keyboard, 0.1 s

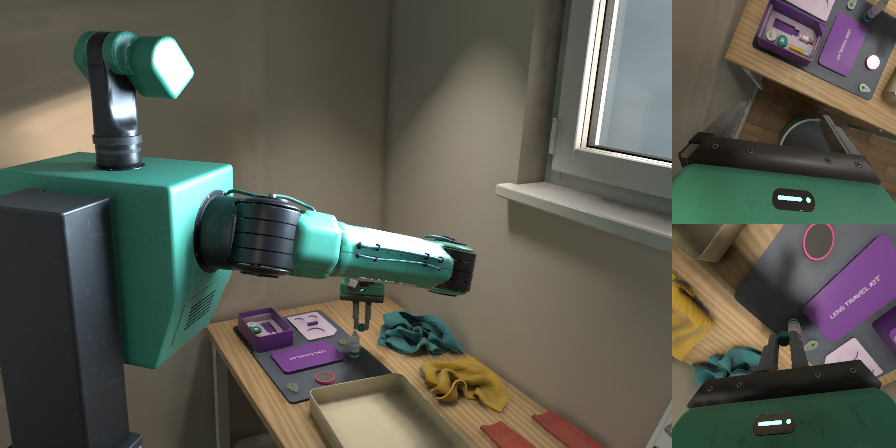R 80 700 1445, 0 100 0, -99 0 14, 17. L -359 593 1426, 34 91 26, 65 -2 -76, 110. Base. Camera 812, 1 28 96, 100 -2 0

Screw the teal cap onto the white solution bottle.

R> a4 f2 w5 x10
